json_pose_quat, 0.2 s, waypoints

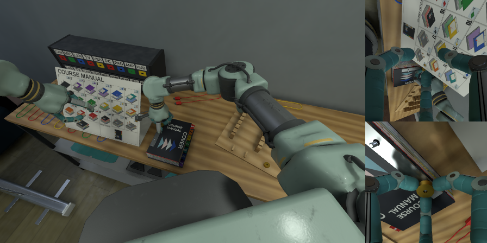R 540 -12 58, 0 0 -100, 97 -23 0, 23, tips 0 -20 131, 16 9 132, -17 9 132. L 546 255 234, 30 -34 -89, 94 25 23, 40, tips 0 28 147, 24 -14 146, -24 -14 146. Base. Head -13 52. Camera 100 -15 649, 59 -14 -79, -23 -97 0
{"right": {"position": [0.540, -0.012, 0.058], "rotation": [0.001, -0.783, -0.622, -0.002], "gripper": 0.023, "thumb": [0.000, -0.020, 0.131], "index": [0.016, 0.009, 0.132], "middle": [-0.017, 0.009, 0.132]}, "left": {"position": [0.546, 0.255, 0.234], "rotation": [0.230, 0.610, 0.757, -0.036], "gripper": 0.040, "thumb": [0.000, 0.028, 0.147], "index": [0.024, -0.014, 0.146], "middle": [-0.024, -0.014, 0.146]}, "base": [0.000, 0.000, 0.000], "head": [-0.228, 0.909]}

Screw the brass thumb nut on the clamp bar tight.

{"right": {"position": [0.539, -0.012, 0.057], "rotation": [0.002, -0.577, -0.817, 0.000], "gripper": 0.027, "thumb": [0.000, -0.022, 0.130], "index": [0.019, 0.010, 0.131], "middle": [-0.018, 0.010, 0.131]}, "left": {"index": [0.024, -0.014, 0.147], "middle": [-0.024, -0.014, 0.147]}}
